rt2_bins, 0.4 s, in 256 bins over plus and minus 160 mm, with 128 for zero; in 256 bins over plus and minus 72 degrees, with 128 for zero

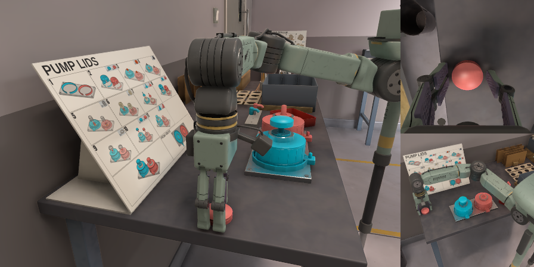R 702 377 20, 0 0 -100, -26 -97 0, 65. Base. Camera 712 797 315, 4 -94 -35, -100 -3 -2

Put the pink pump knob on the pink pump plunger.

0 128 128 128 128 128 128 162 128 128 128
